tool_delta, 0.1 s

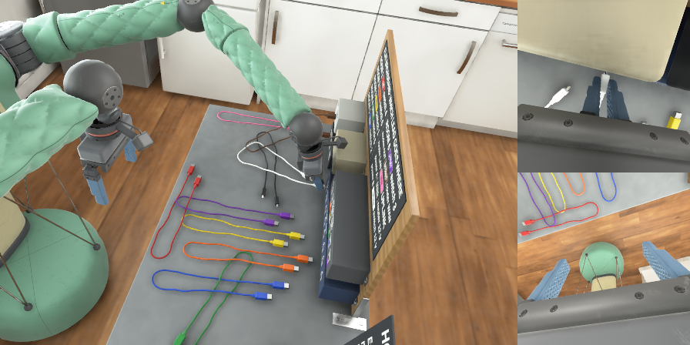R -234 593 534, 0 100 0, -23 0 -97, 110. L 249 848 776, 35 93 -5, -14 0 -99, 11. Camera 902, 6 72 69, 100 -8 0

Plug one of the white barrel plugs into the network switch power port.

R500500500500500500500 L508499502500502500489
